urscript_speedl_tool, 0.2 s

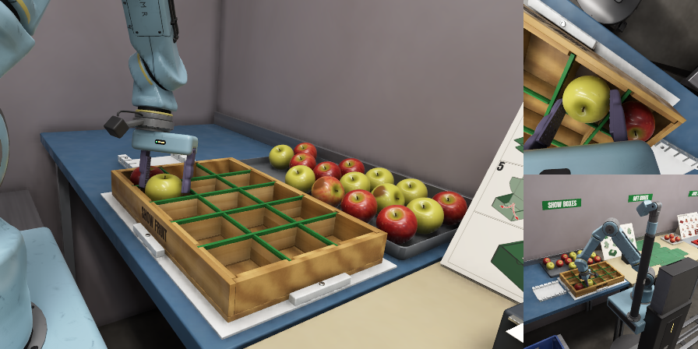R -182 235 654, -4 97 -26, -99 0 16, 64. Base. Camera 299, 2 30 95, 100 -8 0

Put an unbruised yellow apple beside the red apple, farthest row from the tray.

speedl(in_tool([-0.009, 0.000, 0.030, 0.00, 0.00, 0.00]), a=5)
rq_move(40)
set_base([0.000, 0.000, 0.00])
